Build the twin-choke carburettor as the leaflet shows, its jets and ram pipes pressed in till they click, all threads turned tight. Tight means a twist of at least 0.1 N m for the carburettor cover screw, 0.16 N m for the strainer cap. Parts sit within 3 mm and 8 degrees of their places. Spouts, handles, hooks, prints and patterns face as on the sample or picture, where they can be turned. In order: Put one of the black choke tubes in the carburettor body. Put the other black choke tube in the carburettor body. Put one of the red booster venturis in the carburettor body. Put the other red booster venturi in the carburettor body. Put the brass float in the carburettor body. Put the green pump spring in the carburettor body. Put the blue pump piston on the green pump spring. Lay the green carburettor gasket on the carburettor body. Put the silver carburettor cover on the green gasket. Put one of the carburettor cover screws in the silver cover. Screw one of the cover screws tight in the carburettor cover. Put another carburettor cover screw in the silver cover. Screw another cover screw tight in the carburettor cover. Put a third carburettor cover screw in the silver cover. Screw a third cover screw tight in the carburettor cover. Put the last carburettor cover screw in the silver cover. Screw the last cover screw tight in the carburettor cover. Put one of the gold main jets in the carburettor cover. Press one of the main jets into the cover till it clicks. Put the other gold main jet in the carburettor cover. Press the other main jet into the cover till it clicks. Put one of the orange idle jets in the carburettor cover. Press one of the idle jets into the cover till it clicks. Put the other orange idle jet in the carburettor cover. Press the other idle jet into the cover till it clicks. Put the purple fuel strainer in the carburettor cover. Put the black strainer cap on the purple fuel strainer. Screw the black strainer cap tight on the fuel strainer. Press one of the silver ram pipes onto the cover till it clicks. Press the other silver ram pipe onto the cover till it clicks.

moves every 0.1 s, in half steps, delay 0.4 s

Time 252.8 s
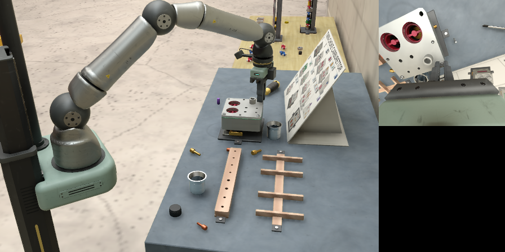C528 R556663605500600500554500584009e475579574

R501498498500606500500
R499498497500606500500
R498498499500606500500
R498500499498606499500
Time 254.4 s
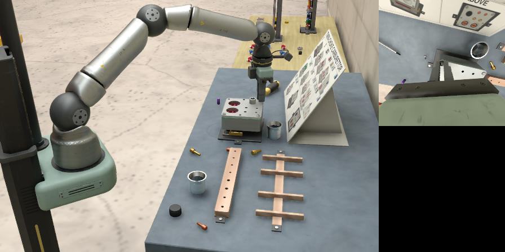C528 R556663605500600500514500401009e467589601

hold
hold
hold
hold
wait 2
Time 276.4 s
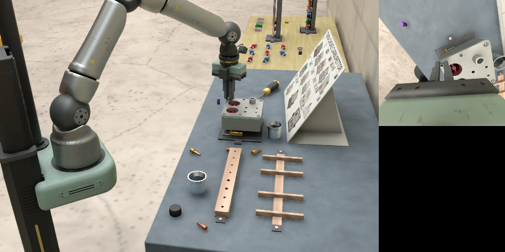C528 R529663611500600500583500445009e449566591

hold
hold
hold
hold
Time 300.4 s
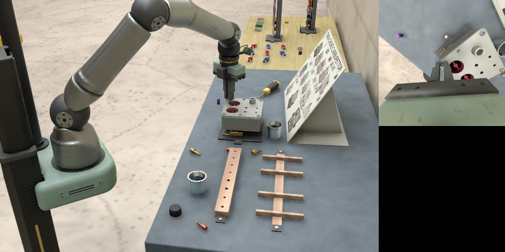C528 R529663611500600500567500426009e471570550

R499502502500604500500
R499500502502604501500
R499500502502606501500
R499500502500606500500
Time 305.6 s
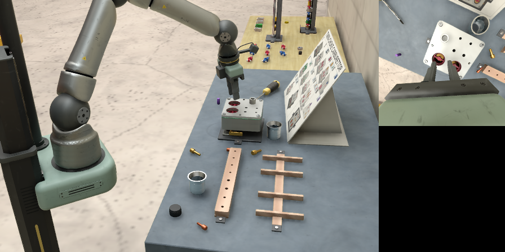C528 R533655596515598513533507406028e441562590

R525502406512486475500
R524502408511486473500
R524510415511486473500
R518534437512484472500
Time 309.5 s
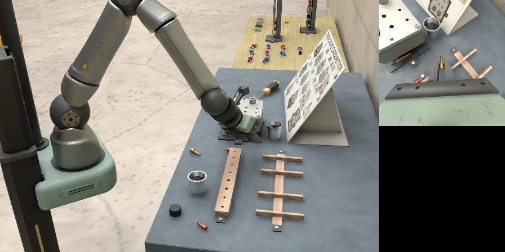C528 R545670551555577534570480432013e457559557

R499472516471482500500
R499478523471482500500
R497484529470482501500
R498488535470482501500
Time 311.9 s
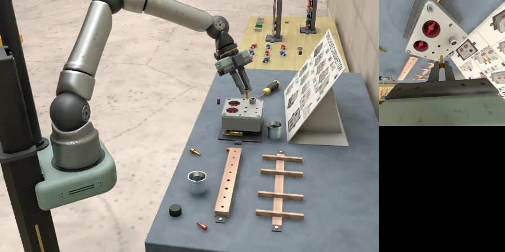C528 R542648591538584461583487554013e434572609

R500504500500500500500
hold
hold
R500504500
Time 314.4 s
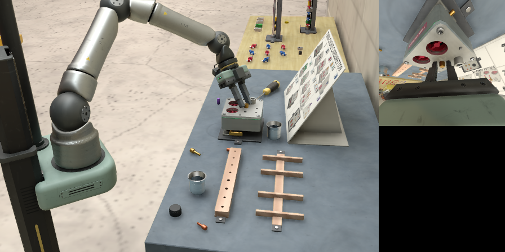C528 R542661592536581453579500562022e437580615

R500500500527500521500
R501502498526500522500
R500502500525500520500
R499502502525500520500
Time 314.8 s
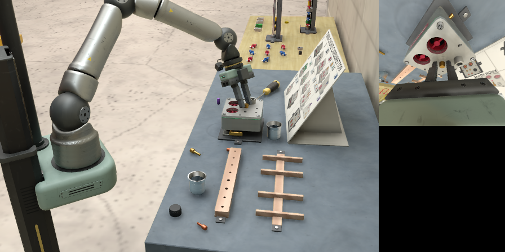C528 R542661592526591467579500562022e443574607

R499500502527500521500
R501500498525500520500
R501500498514500512500
hold
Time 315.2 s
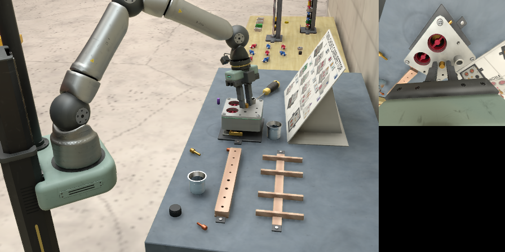C528 R542662592511598486579500562022e451571596

hold
R500500500500500500478
hold
hold
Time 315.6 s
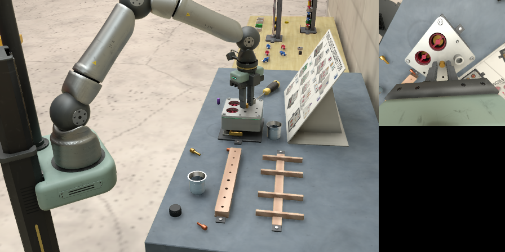C528 R542662592500600500579500562022e457571589

hold
R500502500
R500506500
R500510500
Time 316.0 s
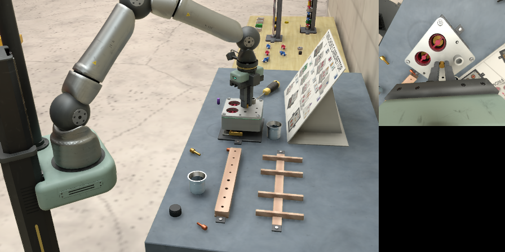C528 R542662592500600500579500562013e458571589

R500516500
R500520500
R500526500
R498528499
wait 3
R498520499
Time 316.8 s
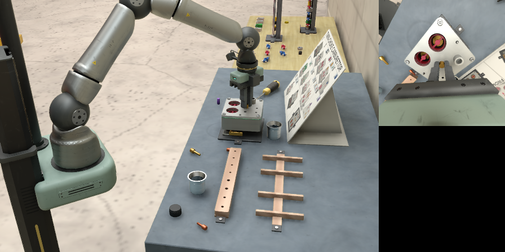C528 R542662592501600500579500562013e458571589

R498512499
R498504499
R498498499
R498496499
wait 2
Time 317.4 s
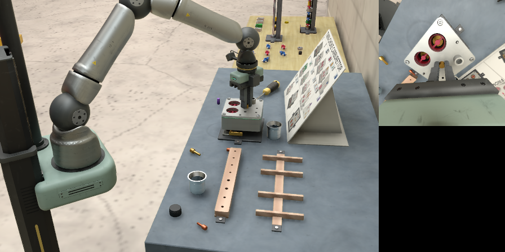C528 R542662592501600500579500562013e458571589

R498496499499500502510
R498496499499500502509
hold
hold
hold
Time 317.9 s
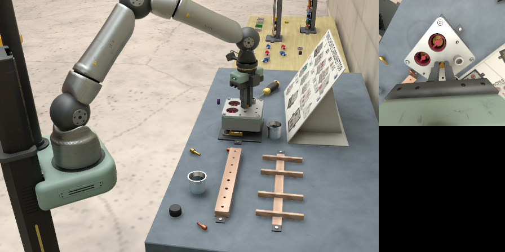C528 R542662592501600500579500562013e457571589

hold
R502486501
R498470499
R488458492499498497500
R476454481496496495500
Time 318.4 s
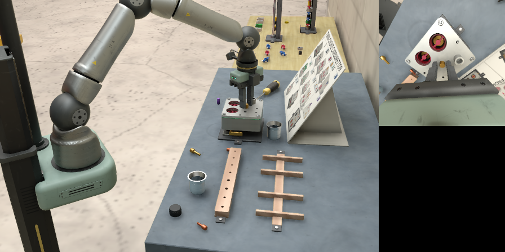C528 R542662592500600499579501562022e458571589

R451476462495494494500
R431504446495492494506
R421518442495492494500
R420518441493492493500
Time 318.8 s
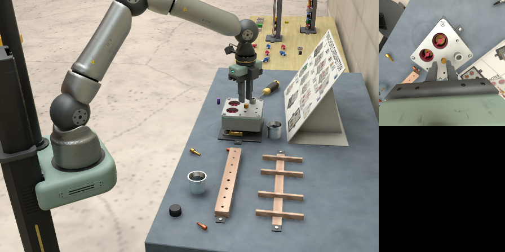C528 R540655591501600499578500563022e455568587

R420518441493494493500
R421518439492494494500
R422518440492492494500
R423518443492492494500
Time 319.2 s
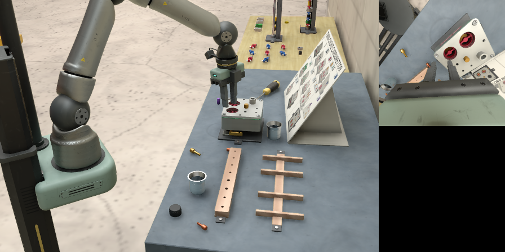C528 R525655580507600495574499567028e442558581

R424524441492492494500
R432536447492494494500
R458554466493494496500
R485568487493494496500e526514554
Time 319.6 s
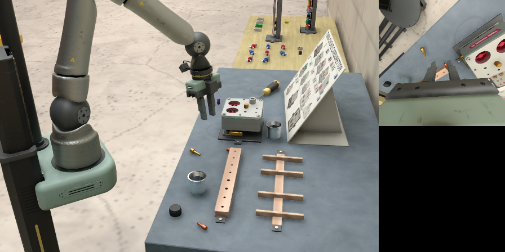C528 R507659567512599490570499571028e428550569

R497558498e532518560
R498536499
R501516498
R500506500
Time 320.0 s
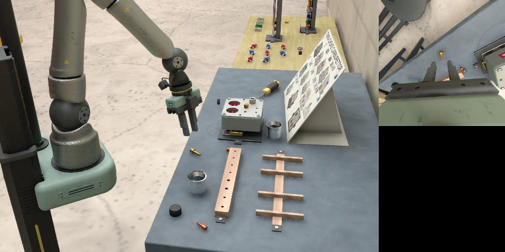C528 R495669558517597485566500575028e421547560

hold
hold
R502510501500498500500
R501522503
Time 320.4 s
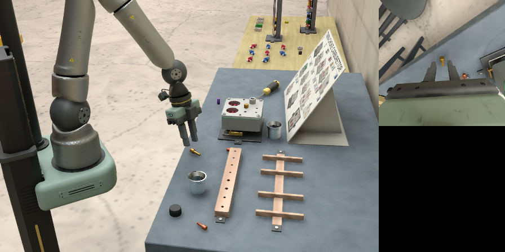C528 R495676557518597484566500575028e427549569

R499526502
R498522499
R500520500
R500520500
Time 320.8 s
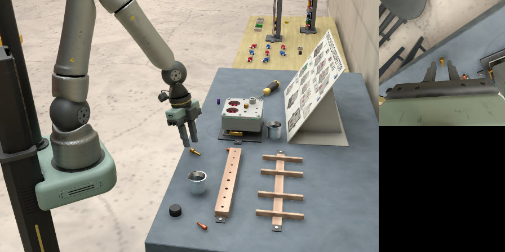C528 R495678558518597484565500576028e427550570

R500512500
hold
R500500500
R500500500500500500472
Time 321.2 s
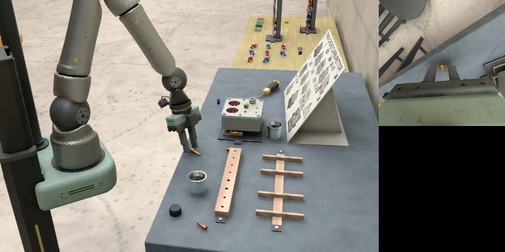C528 R495683558518597484565500576028e432552573

hold
hold
hold
hold
hold
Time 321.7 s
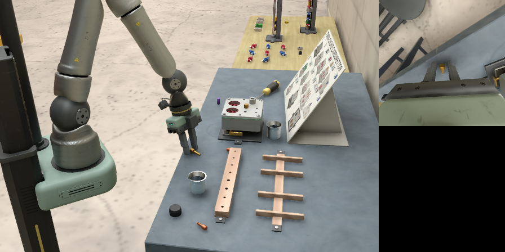C528 R495684558518597484565500576028e433552574

R499486502502500501500
R501472503506502502500
R504462505515504506500
R510460510524508511500
R524464519530510513500
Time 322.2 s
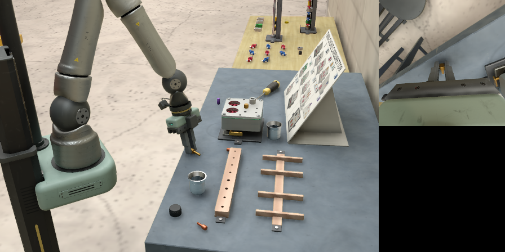C528 R495684558518597484565500576013e433552574

R535470526532510514500
R541474528532510514500
R544474528530510516500
R544474528530512516500
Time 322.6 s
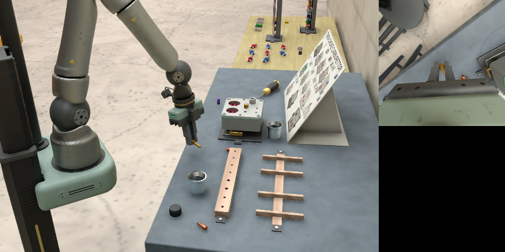C528 R496675559512599497569494572013e429549565

R543474529530512516500
R541472528530510516500
R542472526529508517500
R542472526529508517500
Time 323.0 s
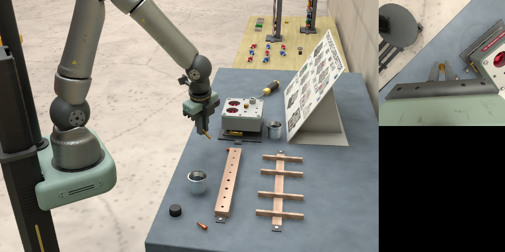C528 R506669565502598520575486564013e437551562

R542472526528510519500
R542470526530510520500
R542470526530508520500
R544470525527508521500
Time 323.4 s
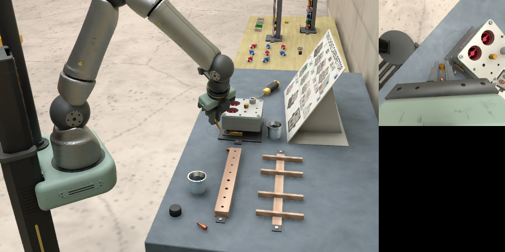C528 R515663571492591542582482555013e447555562

R542470526527508521500
R542470526529508522500
R544470525529508522500
R544470525526506522500
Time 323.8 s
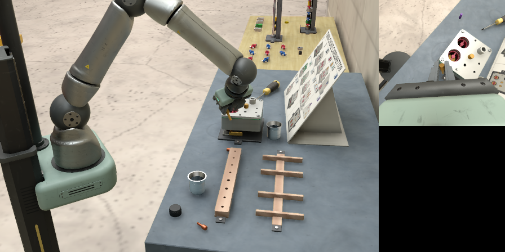C528 R525656577483577561588484545013e459562561

R540474523526506522500
R528494516528506524500
R515516510524504521500e541546489
R507528504515502513500e531536497
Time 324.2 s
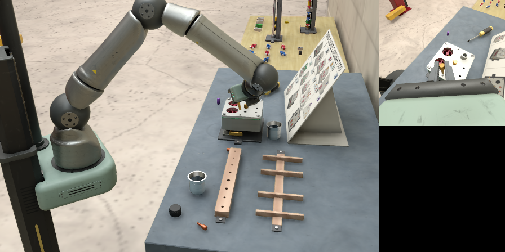C528 R535649583475559577592491537013e471571558

R501528503507502504500
R498518499
hold
hold
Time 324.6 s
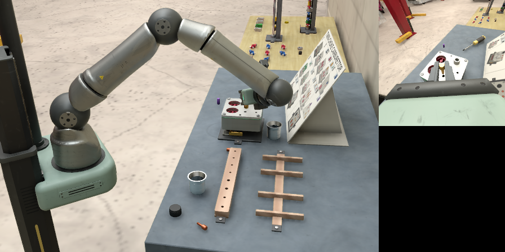C528 R540650586470540587594499533013e481581555

hold
R502502501501500503500
R502506501499500504500
R500508500
R500508500
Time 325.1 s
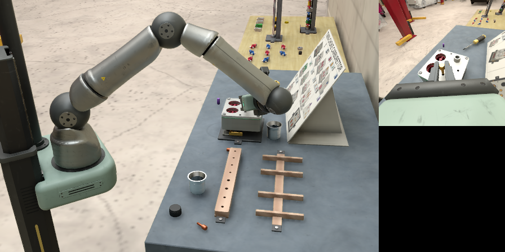C528 R540653586470538588595500533013e483583554

R500510500
R500510500
hold
hold
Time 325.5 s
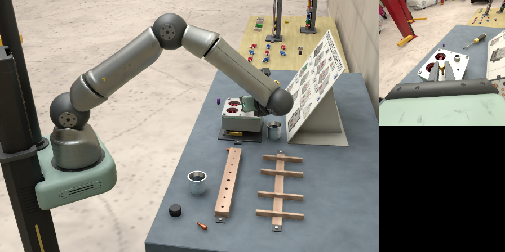C528 R540654586469537588595501533013e484584554

hold
R500508500
R500516500
R500520500
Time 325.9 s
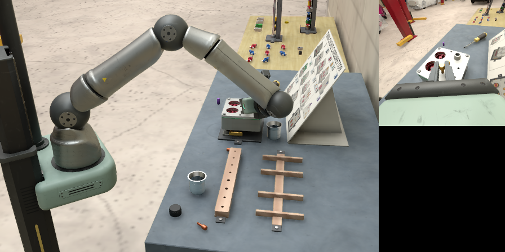C528 R540656586469537588595501533013e484585554

R500518500
R500512500
R500506500500500500510
R500504500500500500509
hold
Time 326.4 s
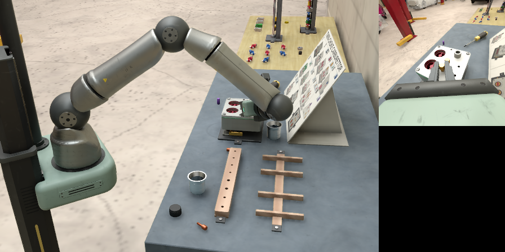C528 R540658586469537588595502533013e485587554

R500500500
hold
hold
R500500500486500495500
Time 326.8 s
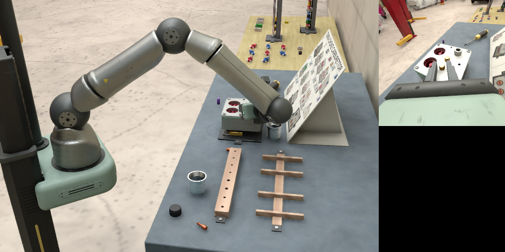C528 R540660586469537588595501533022e486588554

R500500500472500491500
R500500500467500488500
R501502498467500488500
R499502497467500488500
R501502498467500488500
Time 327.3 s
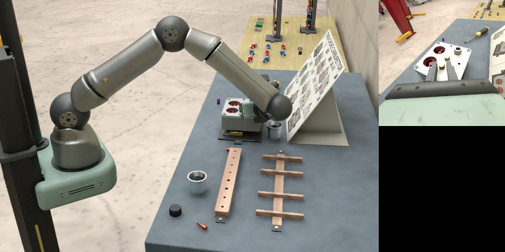C528 R540660586470544585595502532022e485586555

R501502498466500489500
R500502500466498489500
R500500500467498488500
R501502498469500489500e466482540
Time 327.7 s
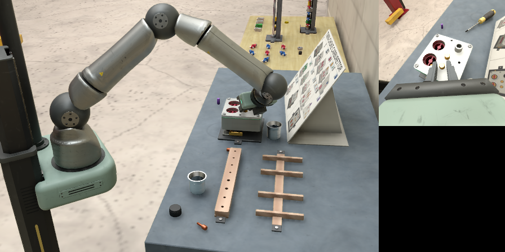C528 R540661585475566571595501532022e479579562

R499502497467500488500
R500502500467500488500
R501500498467500488500
R501502498467500488500
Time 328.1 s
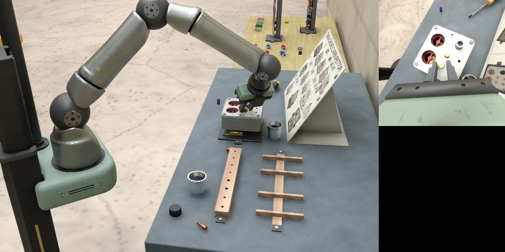C528 R540661585481583552595501532022e472574569

R500502500467500488500
R500502500467500488500
R501502498466500489500
R501502498471500490500
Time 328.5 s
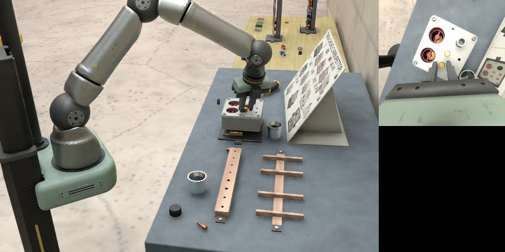C528 R541661585489595529595501532022e465571577

R500500500483500493500
hold
hold
R500502500500500500478
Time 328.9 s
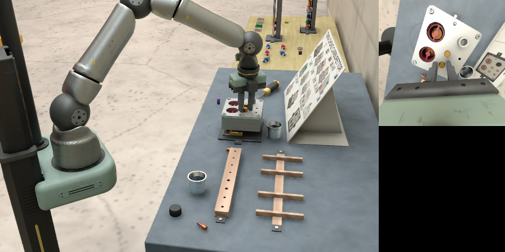C528 R541662585497600508595501532022e459570586

R500500500
R500500500
hold
hold
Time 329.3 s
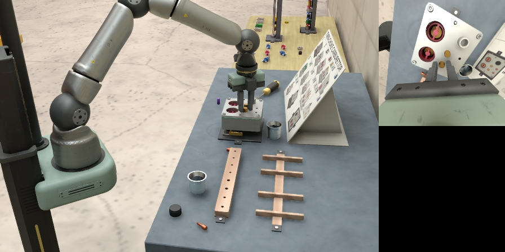C528 R541662585500600500595500532021e457570589

R500506500
R500510500
R500516500
R500520500
R500524500
R500528500
hold
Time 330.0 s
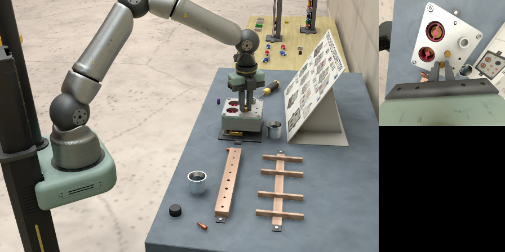C528 R541662585500600500595500532013e457570589

hold
hold
R500518500
R500512500
